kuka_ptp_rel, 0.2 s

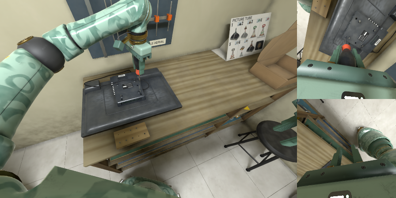R joints 96 81 -69 136 -124 126 101, 355 -328 968, -1 1 -100, -100 0 1, 30. L joints 97 25 -73 84 134 -136 -114, 564 136 960, -1 4 -100, 67 74 2, 35. Torso joints 237. Base. Head 11 53. Camera 183 15 1263, 59 12 -80, 20 -98 0

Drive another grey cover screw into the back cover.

R: PTP_REL {A1 0.01, A2 0.01, A3 0.02, A4 0.07, A5 0.01, A6 0.01, A7 0.05}
L: PTP_REL {A1 3.76, A2 0.96, A3 -5.81, A4 -0.02, A5 -0.02, A6 6.85, A7 21.23}
L: GRIP(0.0)
